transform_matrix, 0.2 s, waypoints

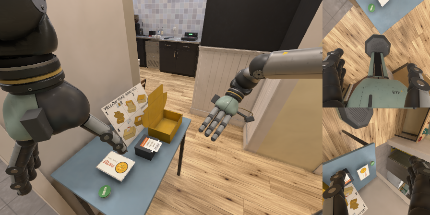R 426 -329 371, -18 68 -71, -55 53 64, 126, tips 0 -75 145, 23 74 147, 0 74 147, -23 74 147. L 332 52 517, 0 0 -100, 0 -100 0, 126, tips 0 76 145, 23 -74 147, 0 -74 147, -23 -74 147. Base. Camera 135 -33 733, 78 -29 -56, -35 -94 0
right matrix: -0.815 -0.551 -0.180 0.426 -0.509 0.532 0.676 -0.329 -0.277 0.643 -0.714 0.371; gripper: 0.126; thumb: 0.000 -0.075 0.145; index: 0.023 0.074 0.147; middle: 0.000 0.074 0.147; ring: -0.023 0.074 0.147
left matrix: 1.000 0.000 -0.003 0.332 0.000 -1.000 0.001 0.052 -0.003 -0.001 -1.000 0.517; gripper: 0.126; thumb: 0.000 0.076 0.145; index: 0.023 -0.074 0.147; middle: 0.000 -0.074 0.147; ring: -0.023 -0.074 0.147
base: 0.000 0.000 0.000

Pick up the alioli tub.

right matrix: -0.721 -0.652 -0.234 0.398 -0.512 0.274 0.814 -0.304 -0.467 0.707 -0.532 0.360
left matrix: 1.000 0.000 -0.002 0.333 0.000 -1.000 0.001 0.052 -0.002 -0.001 -1.000 0.517
